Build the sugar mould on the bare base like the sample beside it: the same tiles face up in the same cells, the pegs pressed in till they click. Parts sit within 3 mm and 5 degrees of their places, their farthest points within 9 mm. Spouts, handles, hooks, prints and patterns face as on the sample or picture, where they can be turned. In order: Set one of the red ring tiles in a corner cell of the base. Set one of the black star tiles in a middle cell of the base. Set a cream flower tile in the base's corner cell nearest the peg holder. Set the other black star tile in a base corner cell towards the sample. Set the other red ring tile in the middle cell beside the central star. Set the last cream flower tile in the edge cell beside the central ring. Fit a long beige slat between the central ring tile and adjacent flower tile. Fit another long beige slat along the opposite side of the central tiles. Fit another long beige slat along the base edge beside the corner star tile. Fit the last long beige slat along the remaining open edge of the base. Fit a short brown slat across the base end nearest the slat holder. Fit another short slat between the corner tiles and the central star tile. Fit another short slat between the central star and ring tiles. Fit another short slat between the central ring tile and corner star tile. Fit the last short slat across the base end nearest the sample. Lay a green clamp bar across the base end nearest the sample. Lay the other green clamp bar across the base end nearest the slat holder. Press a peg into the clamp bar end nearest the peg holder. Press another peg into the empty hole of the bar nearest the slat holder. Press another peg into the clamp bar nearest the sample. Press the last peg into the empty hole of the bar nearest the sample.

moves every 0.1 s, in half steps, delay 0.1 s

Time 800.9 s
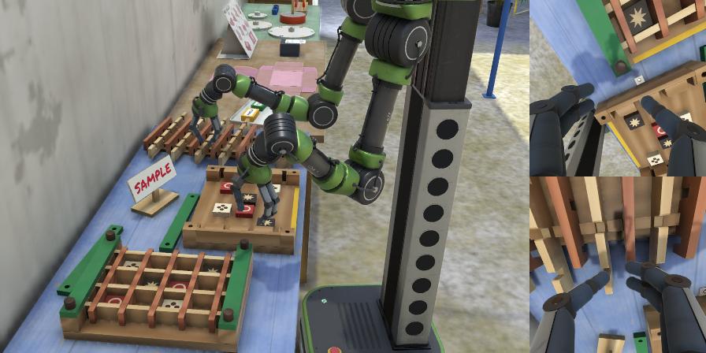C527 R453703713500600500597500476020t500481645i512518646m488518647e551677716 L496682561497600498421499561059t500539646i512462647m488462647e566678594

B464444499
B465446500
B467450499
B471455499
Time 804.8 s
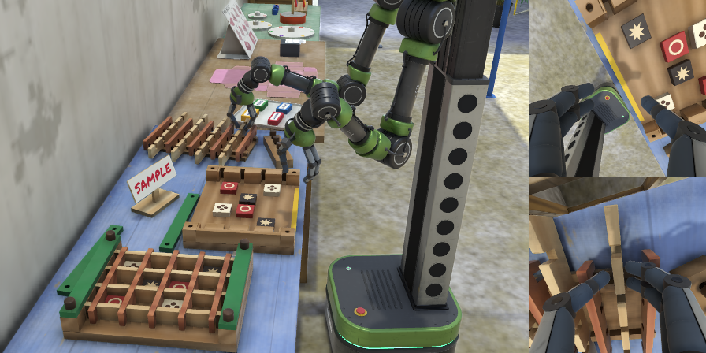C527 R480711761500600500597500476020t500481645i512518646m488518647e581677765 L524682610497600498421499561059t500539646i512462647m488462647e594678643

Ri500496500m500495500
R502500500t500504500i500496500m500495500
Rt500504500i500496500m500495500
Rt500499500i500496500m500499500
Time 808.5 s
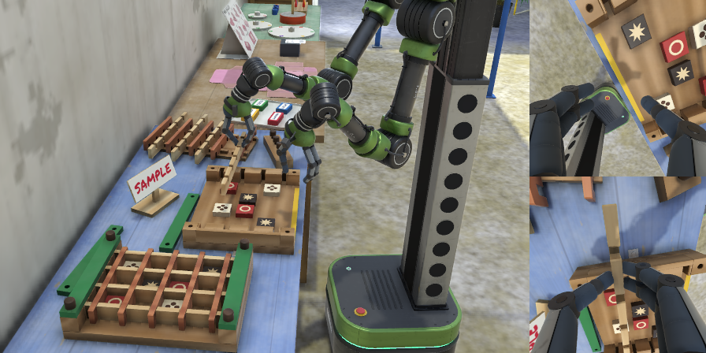C527 R482691676507600494599492486006t500488644i512511646m488512647e560659729 L524682610497600498421499561059t500539646i512462647m488462647e594678643

R504510374498496498500
R504522407498496500500
R504528440498498500500
R503522472
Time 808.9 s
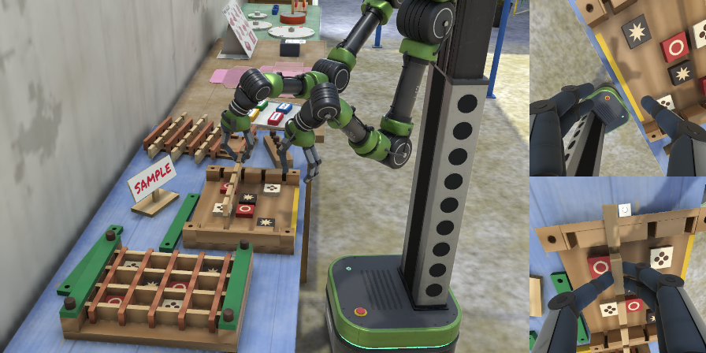C527 R482693652509599495599491489006t500488644i512511646m488512647e555646715 L524682610497600498421499561059t500539646i512462647m488462647e594678643

hold
hold
hold
hold
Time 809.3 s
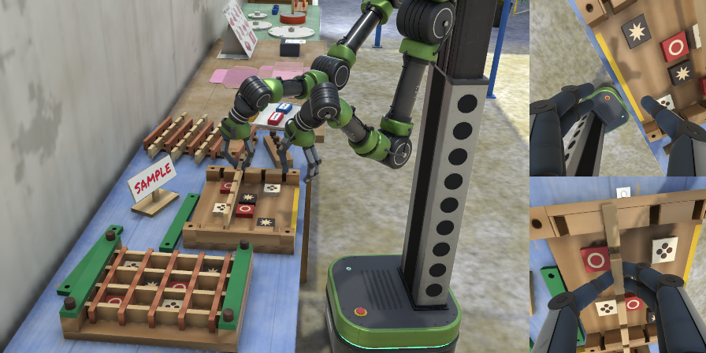C527 R482696649509599494599490490006t500488644i512511646m488512647e555643713 L524682610497600498421499561059t500539646i512462647m488462647e594678643

hold
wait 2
R499496504
hold
hold
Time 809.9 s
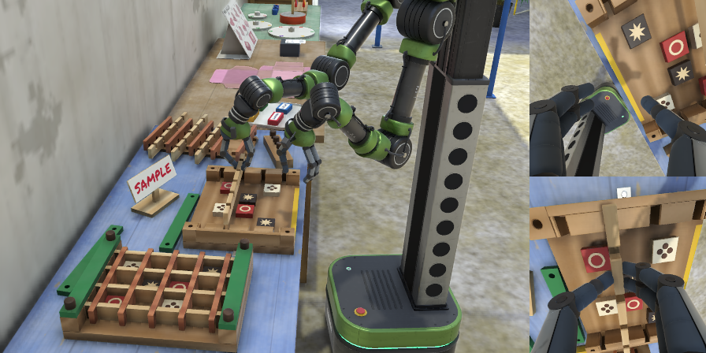C527 R482696649509599494599490490006t500488644i512511646m488512647e555643713 L524682610497600498421499561059t500539646i512462647m488462647e594678643

R502498502
Rt500526486m500473484
hold
R504502501
R504510501500500498500
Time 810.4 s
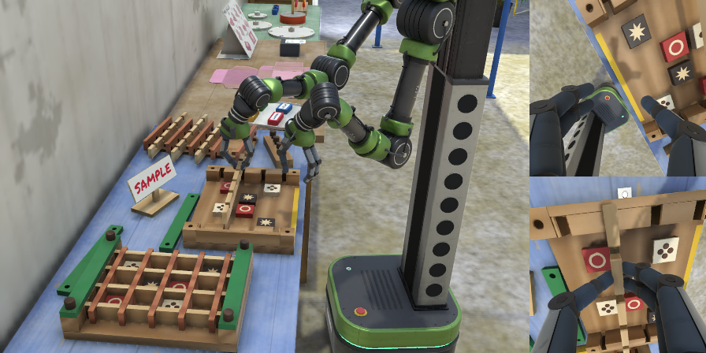C527 R482696649509599494599490490006t500488644i512511646m488511646e555643713 L524682610497600498421499561059t500539646i512462647m488462647e594678643

R504514499502500498500
R502510500
R502506500502500500500
R502504500502498500500
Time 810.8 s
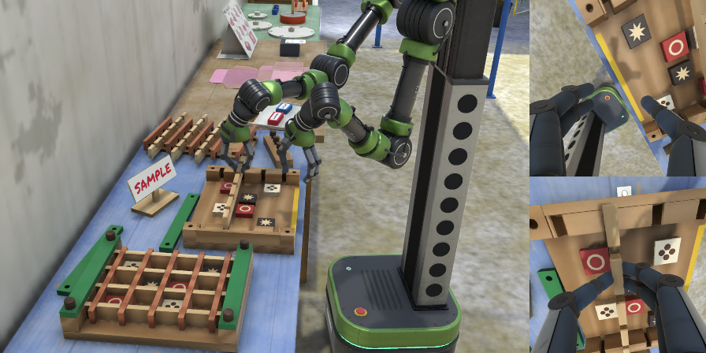C527 R482698648510599495599490490006t500488644i512511646m488511646e554642712 L524682610497600498421499561059t500539646i512462647m488462647e594678643

R502504500500498500500
R502504498
R502506498496500501500
R502508500494502501500
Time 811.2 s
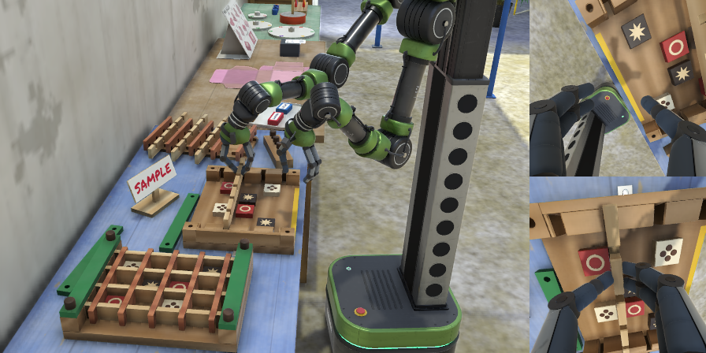C527 R482699648510599496599490490006t500488644i512511646m488511646e554641711 L524682610497600498421499561059t500539646i512462647m488462647e594678643

R503510505
R503508507496500501500
R502510509496500501500
R502514509
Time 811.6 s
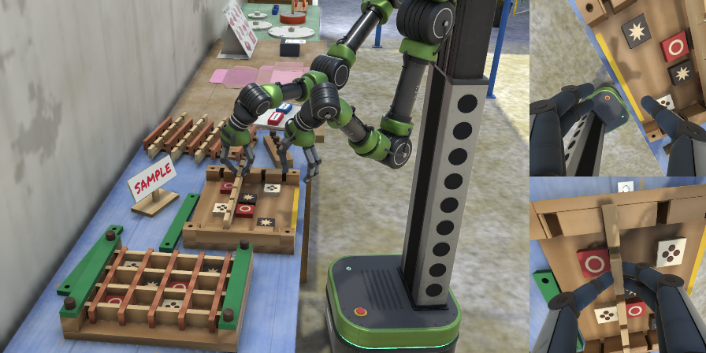C527 R482701648510599493599490490006t500488644i512511646m488511646e555643712 L524682610497600498421499561059t500539646i512462647m488462647e594678643

R503514507
R503510505
hold
hold
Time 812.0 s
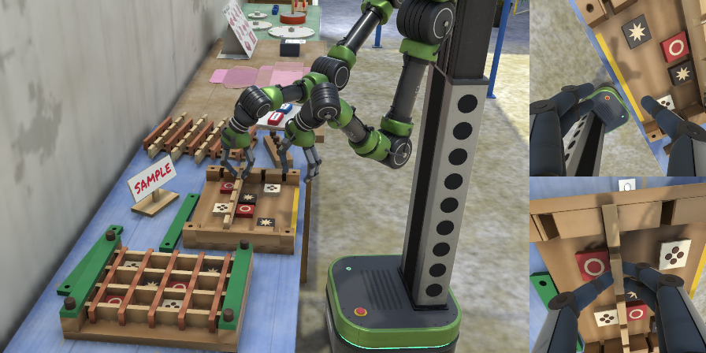C527 R482703648509599492599490490006t500488644i512511646m488511646e555644713 L524682610497600498421499561059t500539646i512462647m488462647e594678643

Rt500525486i500475486m500473484
hold
R503506505
R503516505
R503524505498500500500
R501526504
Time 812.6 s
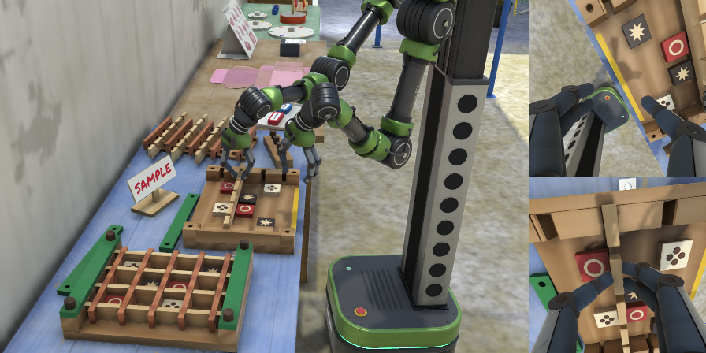C527 R482705648509599492599490490006t500488644i512511646m488511646e555644713 L524682610497600498421499561059t500539646i512462647m488462647e594678643

R501520504
hold
hold
R503500505
